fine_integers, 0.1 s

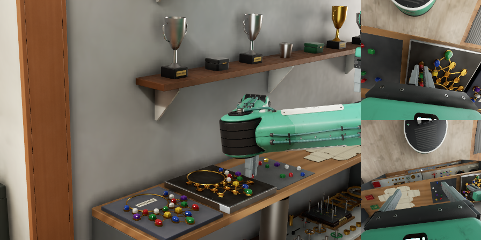R 402 -135 313, 0 0 -100, 0 100 0, 110. L 582 192 56, 0 0 -100, -1 100 0, 12. Camera -387 1483 671, 68 -68 -27, -71 -71 2
40212,-13526,31253,-21,-31395,15,11000,58239,19231,5630,-130,31370,-13,1220

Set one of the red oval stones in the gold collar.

40198,-13519,31262,-19,-31407,16,11000,58231,19236,5236,-122,31367,-21,0
